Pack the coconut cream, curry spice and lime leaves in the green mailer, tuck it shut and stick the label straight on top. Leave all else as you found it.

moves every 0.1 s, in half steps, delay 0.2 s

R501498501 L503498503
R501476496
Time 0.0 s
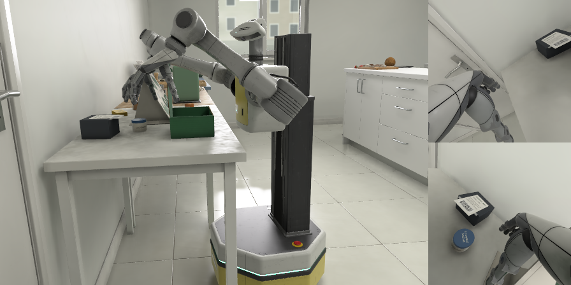C514 R422546629500600500402500482104t509490633i525612635m507613635r489613631e437502720 L457533515500600500598500518104t509510633i525388635m507387635r489387631e549536498

R498440485500500503500
R497410479503502505500
R496394480505502507500
R495388490503502505500
R493386502502502507500
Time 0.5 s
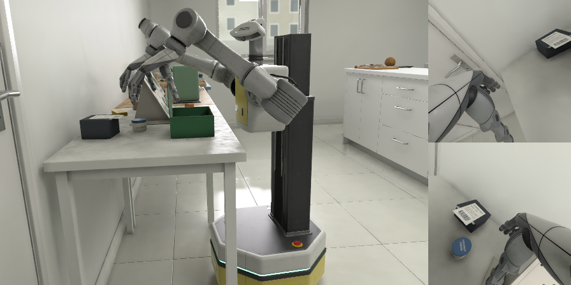C514 R421533626498600502401498483104t509490633i525612635m507613635r489613631e439495717 L457533515500600500598500518104t509510633i525388635m507387635r489387631e549536498

R494386516500504508500
R494390527499504510500e540432509
R513412549496506510500e539442538
R538444574495506509500e535462569
R551472584493506505500e537472582
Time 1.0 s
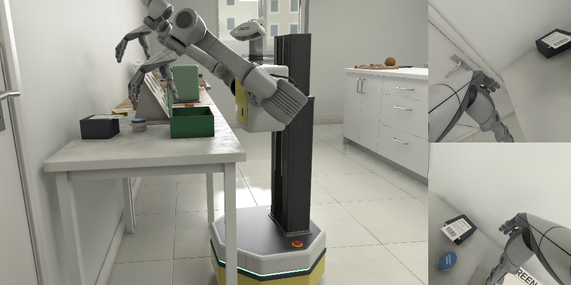C514 R420502630491600502401491487104t509490633i525612635m507613635r489613631e449476717 L457533515500600500598500518104t509510633i525388635m507387635r489387631e549536498

R550486577495504503500e534480576
R537494552
R518500522
hold
hold
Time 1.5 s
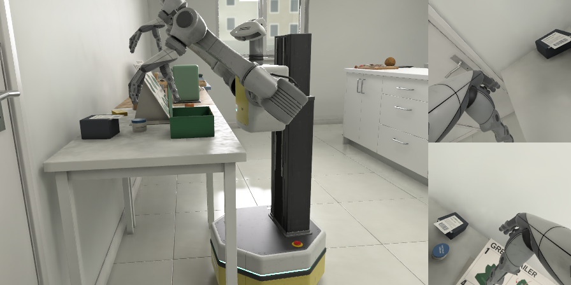C514 R430498645487599499401487490104t509490633i525612635m507613635r489613631e456472732 L457533516500600500598500518104t509510633i525388635m507387635r489387631e549536498

hold
hold
R503498505
R503496505
R503496505
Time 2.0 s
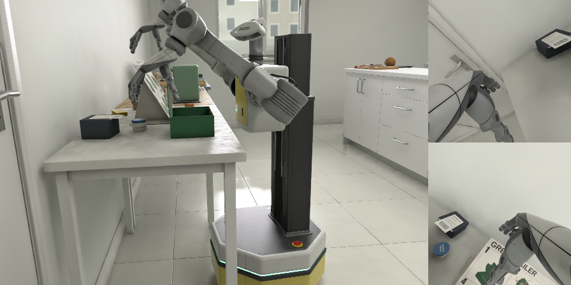C514 R430498645488599499401488490104t509490633i525612635m507613635r489613631e456472733 L457533516500600500598500518104t509510633i525388635m507387635r489387631e549536498

R504498504
hold
hold
hold
B497504495
B491512484
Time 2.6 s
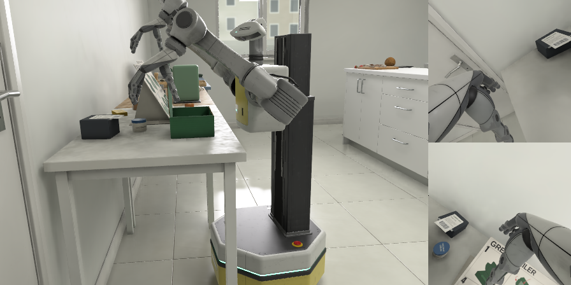C514 R430498645488599499401488490104t509490633i525612635m507613635r489613631e456472733 L457533516500600500598500518104t509510633i525388635m507387635r489387631e549536498

B483522472
B477531460
B471539450
B467546442
B464551436
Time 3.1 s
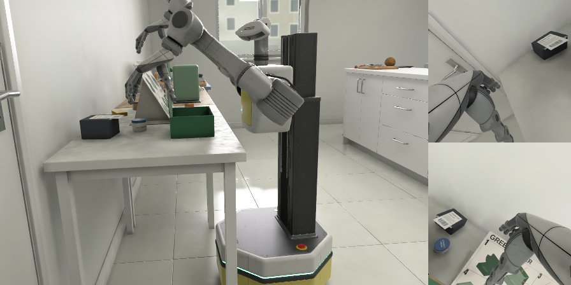C514 R437498648488599500401488497104t509490633i525612635m507613635r489613631e470472733 L454533517500600500599500510104t509510633i525388635m507387635r489387631e545536492

B462554432
B461555430
B462554431
B464552434
L500498503 B466548440
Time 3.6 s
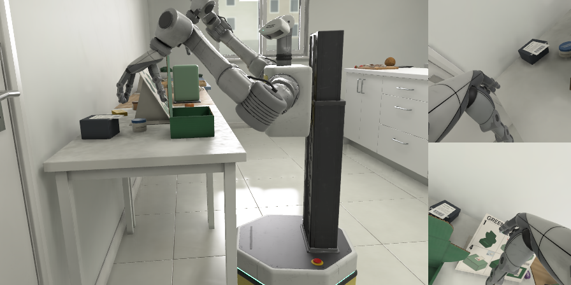C514 R464498653488599503404488523104t509490633i525612635m507613635r489613631e522472726 L446533521500600500599500484104t509510633i525388635m507387635r489387631e525536473

B470541448
B476533457
B482525468
B488516480
B495506491
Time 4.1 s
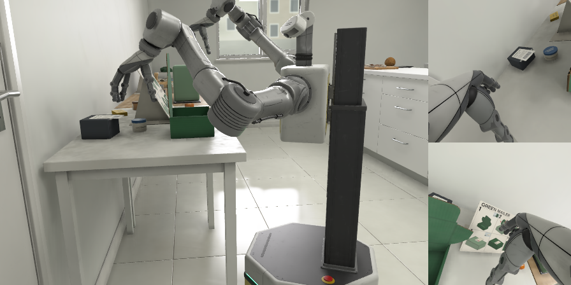C514 R482498652489599506409487540104t509490633i525612635m507613635r489613631e548472715 L441533526500600500594500466104t509510633i525388635m507387635r489387631e511535465

R503498503
hold
hold
hold
R498508533r500499500 Lt500498501i500502501m500502500r500502500
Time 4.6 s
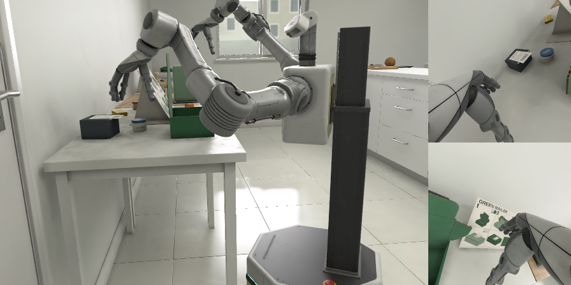C514 R485498653489599506411488544104t509490633i525612635m507613635r489613631e554472712 L439533528500600500593500463104t509510633i525388635m507387635r489387631e508535464

R490520571t500505501i500497501m500498500r500497500 Lt500496501m500501500r500505500
R484530599t500501500i500499500m500499500r500499500 Lt500486503i500508502m500505500r500505500
R482532604t501504500i500496500m500495500r500496500 Lt500497500i500501500m500503500r500502500
R482534602 Lt500498499i500500499m500505500r500503500
R482536602t501504500m500495500r500495500 Lt500502498i500497498m500505500r500505500
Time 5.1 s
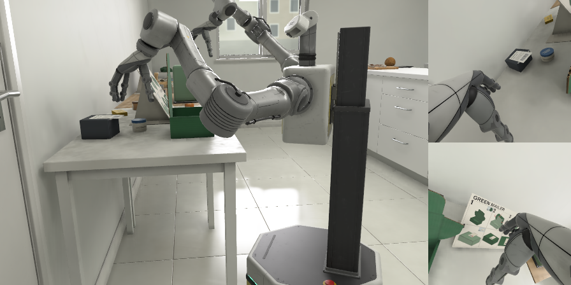C514 R483502664489599506411488544101t509493634i525610636m507612635r489611631e559477720 L439533528500600500593500463098t509505634i525393636m506389635r489391631e508536464

R482538604 Lt500498499i500501498m500505500r500505500
R482540604t500503500m500496500r500497500 Lt500497500i500495498m500501500
R483542603i500507498m500499500r500498500 Lt500486501i500501500m500504500r500502500
R482544602500498500500t500509501i500504499m500498500r500498500 Lt500497500i500495499m500503500r500503500
R482544602t500502500i500507498 Lt501497500i500502499m500505500r500505500
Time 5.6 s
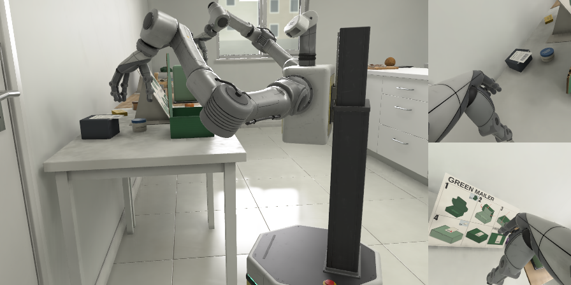C514 R477513694490599506411488543090t510498634i524603637m506605635r489605631e570491735 L439533528500600500593500463088t510500634i524395636m506396635r489397631e508536464

R483546600t500502500i500502499m500496500r500496500 Li500504499m500505500r500505500
R481550599500500503500i500498499m500496500 Li500508499
R481554596t500502500i501494499m500495500r500496500e521532519 Lt500493500i500501500m500502500
R483556594i501497498m500497500 Lt501486500i500503501m500504500
R482558592t500503500m500497500r500497500 Lt500501500i501502500m500501500
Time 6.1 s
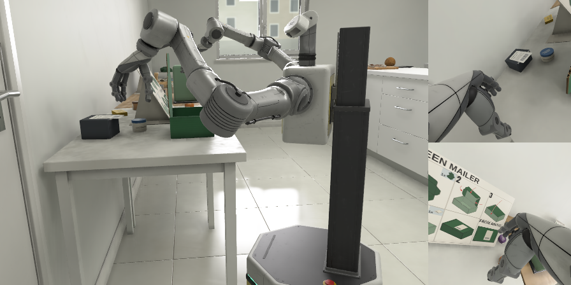C514 R471526720490599505410488542084t511502634i524602638m506601635r489601631e577501742 L439533528500600500593500463077t511495634i524401635m506403635r489402631e508536464

R481564590i500502499
R481566585i500498500 Li500502499m500498500
R480570582t500504500m500499500
R480572576500498503500t500509500i500494500m500497500
R484566563t500499500i500499500m501500500
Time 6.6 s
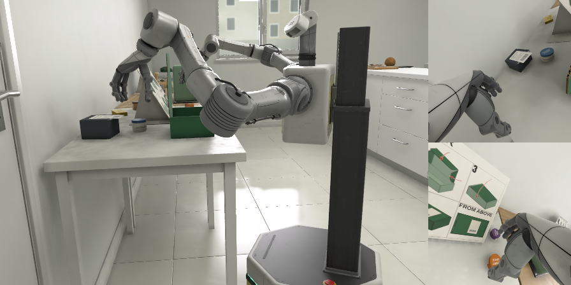C514 R466543744490599505410488542078t511505634i525600636m506597635r489598631e578510745 L439533528500600500593500463074t511494634i525404635m506404635r489403631e508536464

R489554549t500497500i500499500m500501500
R493530526i500501500
hold
hold
hold
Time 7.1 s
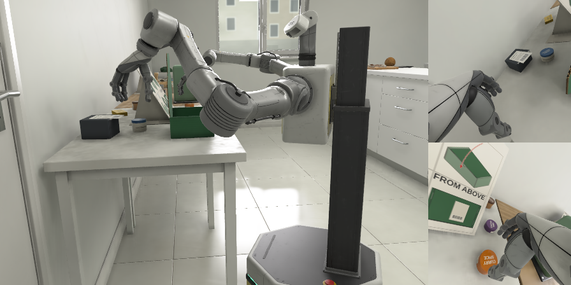C514 R462557757489599505410488541075t511506634i525597636m507597635r489598631e577517746 L439533528500600500593500463075t511495634i525404635m506403635r489403631e508536464

hold
hold
R501498499 L503498500
L504496501
R501498499
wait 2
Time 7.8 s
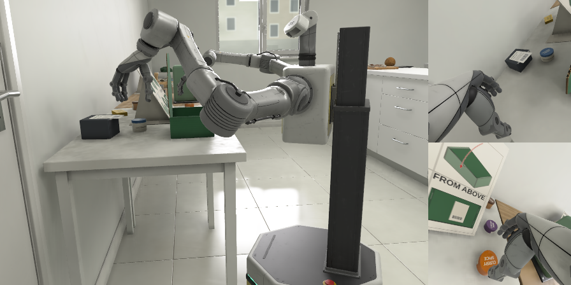C514 R462556757489599505410487541076t511505634i525597636m506597635r489598631e577517746 L440533528500600500593500463075t511495634i525404635m506403635r489403631e508536464

R508530500r500498500
R514562499t500505500i500498500m500498500r500495500
R513574501t500501500i500499500m500499500r500499500 L503498500
R507562501t501503500i500496500m500496500r500498500
R506536500t500506500m500498500r500499500
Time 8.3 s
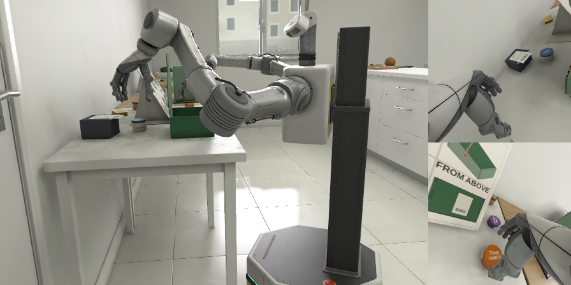C514 R463565757489599505410487541073t511507634i525596636m506596635r489595631e579519747 L440533528500600500593500463075t511495634i525404635m506403635r489403631e508536464

Rt501516499i499492500m500495500
R501498499t500501500i500499500m500499500
Rt500498500i500500499m500499500r500498500
Rt500498500i500498500m500497500r500495500
Rt501505500i500493500m500493500r500492500
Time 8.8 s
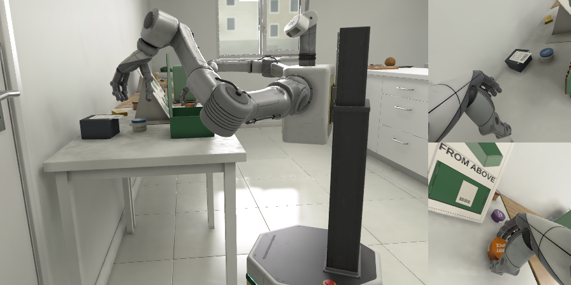C514 R464571757489599505410487541060t513515634i525591636m506592635r489594631e579522747 L440533528500600500593500463075t511495634i525404635m506403635r489403631e508536464

Rt502509500i500490500m500490500r500490500
Rt502511500i500490500m500489500r500489500
R503498500t500501500m500496500r500494500
Rt500508499i500498500m500498499r500498500
Rt501518496i499494498m500496498
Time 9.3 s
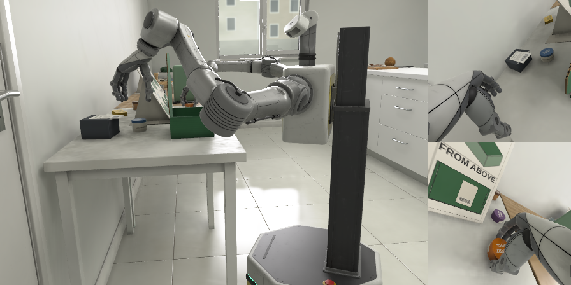C514 R464571757489599505410487541049t513518634i525581636m506585636r489580631e579522747 L440533528500600500593500463075t511495634i525404635m506403635r489403631e508536464

Rt502527494i499490498m500494498
Rt501524495i499489498m500492498
Rt502524495i499485498m500488498r500496499
Rt501524495r500495499
Rt501524494
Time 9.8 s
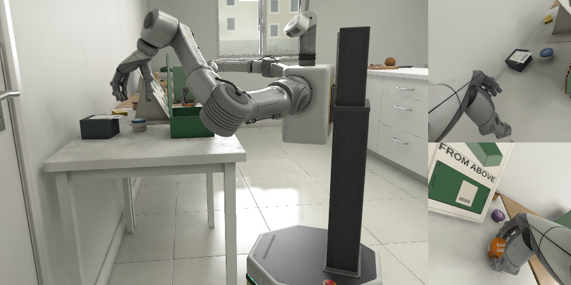C514 R464571757489599505410487541046t514521634i525582635m506586635r489581631e579522747 L440533528500600500593500463075t511495634i525404635m506403635r489403631e508536464

R501492499t502525494i499487497
R503464497t502526494m500490498
R504432490t502526494
R509418463500496500500t501526494
R515422435501492499500t501526494
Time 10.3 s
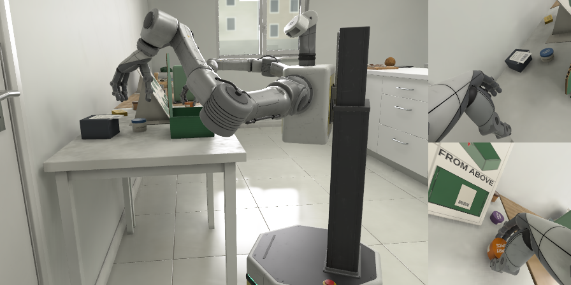C514 R464565756488599505410487542046t514520634i525580635m507585636r489579631e580520747 L440533528500600500593500463075t511495634i525404635m506403635r489403631e508536464

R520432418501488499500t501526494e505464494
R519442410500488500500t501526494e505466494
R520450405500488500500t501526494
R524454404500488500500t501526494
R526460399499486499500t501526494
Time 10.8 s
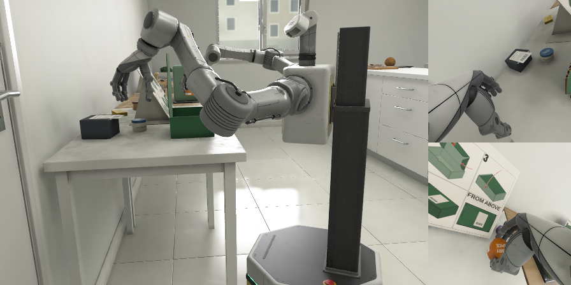C514 R467549738488599505407487534046t514520634i525580635m507585636r489579631e582512746 L440533528500600500593500463075t511495634i525404635m506403635r489403631e508536464

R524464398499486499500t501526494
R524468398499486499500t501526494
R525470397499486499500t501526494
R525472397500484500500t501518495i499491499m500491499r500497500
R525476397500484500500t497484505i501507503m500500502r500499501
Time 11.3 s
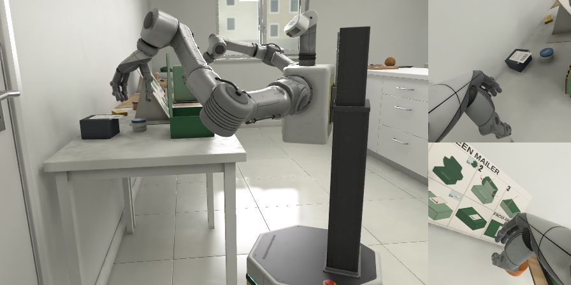C514 R474540712487599504403487522018t517539630i524570633m506577634r489578631e581506744 L440533528500600500593500463075t511495634i525404635m506403635r489403631e508535464

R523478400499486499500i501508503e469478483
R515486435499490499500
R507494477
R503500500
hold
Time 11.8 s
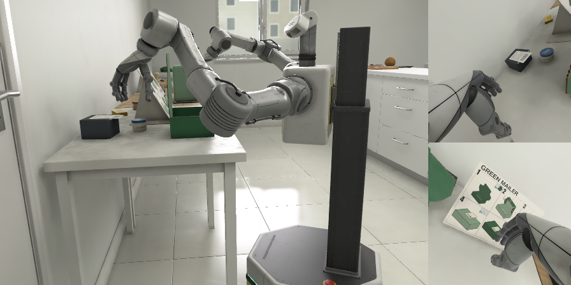C514 R478535689487599503402487511032t515527634i525575636m506576636r489576632e576501741 L440533528500600500593500463075t511495634i525404635m506403635r489403631e508536464

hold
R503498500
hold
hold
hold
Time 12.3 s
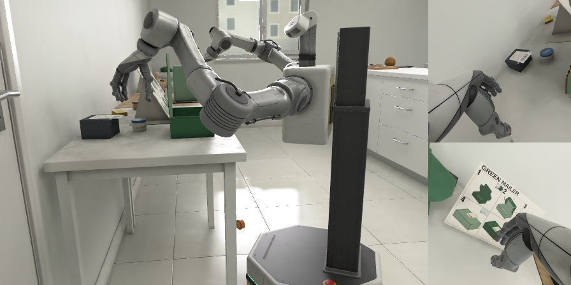C514 R478535689488599502401487511033t515526634i525575636m506576636r489576632e576501741 L440533528500600500593500463075t511495634i525404635m506403635r489403631e508536464

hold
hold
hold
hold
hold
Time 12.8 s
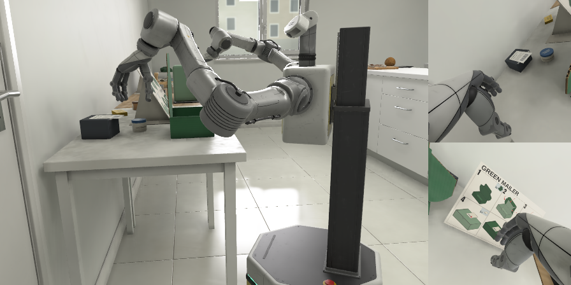C514 R478535689488599502401487511033t515526634i525575636m506576636r489576632e576501741 L440533528500600500593500463075t511495634i525404635m506403635r489403631e508536464

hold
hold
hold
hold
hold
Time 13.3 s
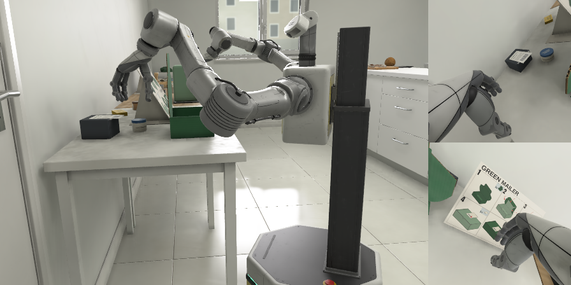C514 R478535689488599502401487511033t515526634i525575636m506576636r489576632e576501741 L440533528500600500593500463075t511495634i525404635m506403635r489403631e508536464

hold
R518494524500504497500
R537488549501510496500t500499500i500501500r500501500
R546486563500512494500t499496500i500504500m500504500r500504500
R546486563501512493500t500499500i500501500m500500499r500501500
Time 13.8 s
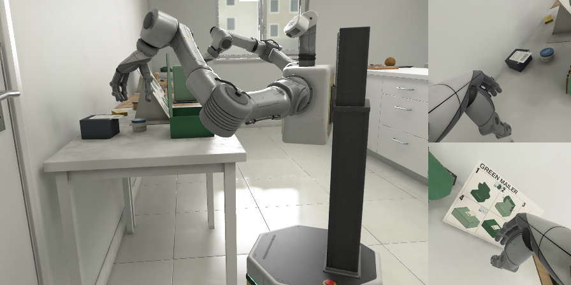C514 R482534694489599503402489515033t515526634i525575636m506576636r489576632e580501742 L439533528500600500593500463075t511495634i525404635m506403635r489403631e508536464

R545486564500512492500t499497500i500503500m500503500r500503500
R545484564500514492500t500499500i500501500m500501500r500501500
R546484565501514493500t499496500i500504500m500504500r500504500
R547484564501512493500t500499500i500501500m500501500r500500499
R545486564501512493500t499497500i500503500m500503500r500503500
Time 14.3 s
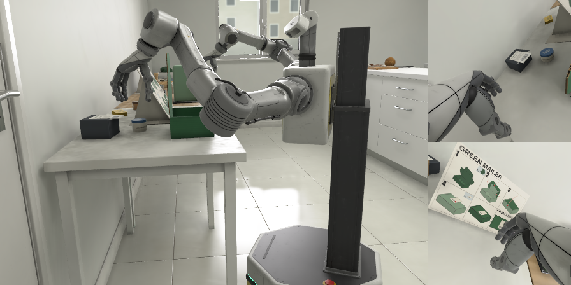C514 R494530711496600504404495526040t514523634i525579636m506579635r489580632e594501745 L440533528500600500593500463075t511495634i525404635m506403635r489403631e508536464

R545486564501514493500t500499500i500501500m500501500r500501500
R545486564500514492500t499496500i500504500m500504500r500504500
R547486564500512492500t500499500i500501500m500501500r500501500
R546486563501512493500t499496500i500503500m500503500r500503500
R546486565502514491500t500499500i500500499m500501500r500501500e534494495
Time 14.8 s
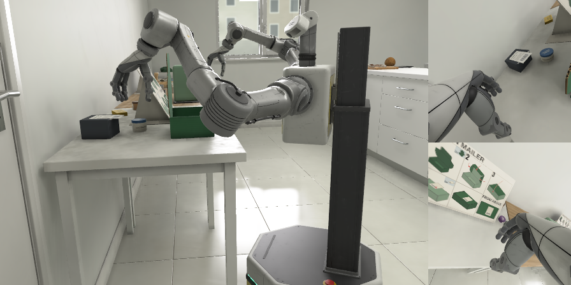C514 R506527728503600504407502537048t513519634i525583636m506583635r489583631e606501745 L440533528500600500593500463075t511495634i525404635m506403635r489403631e508536464

R549484568502514491500t499496500i500504500m500504500r500504500
R552484571502514491500t499494500i500506500m500506500r500506500
R549484568501514493500t499491500i500510501m500509500r500509500
R541486559501512493500t498490499i500510500m500510500r500510500
R525492535
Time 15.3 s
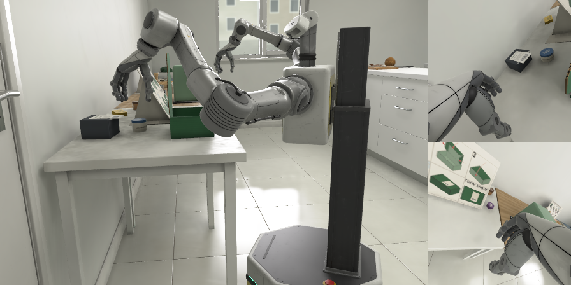C514 R517524745510599504412507547058t513514634i525588635m507588635r489589631e614501744 L440533528500600500593500463075t511495634i525404635m506403635r489403631e508536464

Rr500504500
R503498500
hold
L504494501
L512478511
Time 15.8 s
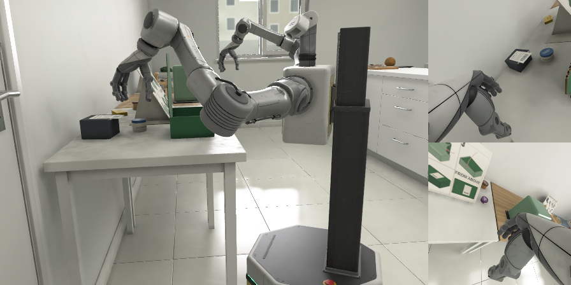C514 R521522751513599504414509551075t511505634i525596635m507597635r489597631e617501743 L440533528500600500593500463075t511495634i525404635m506403635r489403631e508536464

L522460520
L527452524
L524456521
L515472513
hold
